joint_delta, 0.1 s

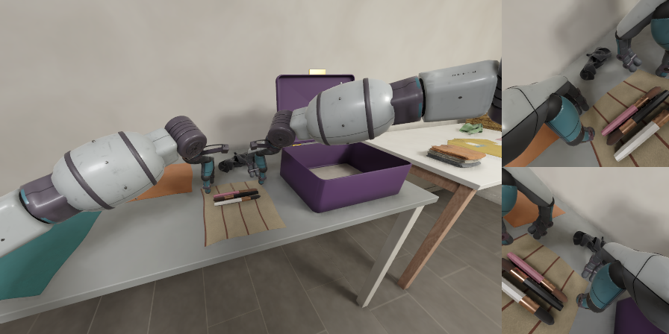R joints -22 135 50 99 79 -42 52, 869 -222 843, 0 0 -100, 99 17 0, 39, tips 21 28 153, 30 88 154, 5 88 154. L joints 117 26 -72 94 50 -81 54, 868 -30 843, 0 0 -100, -98 17 0, 41, tips 22 -28 153, 30 -88 154, 6 -89 154. Torso joints 239. Base. Head -16 28. Camera 278 -25 1214, 85 -24 -47, -28 -96 0

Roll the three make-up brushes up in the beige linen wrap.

R498499498500496503503501t500500500i500500500m500500500 L497500499500497502501499t500499500i500500500m500501500 B500500500
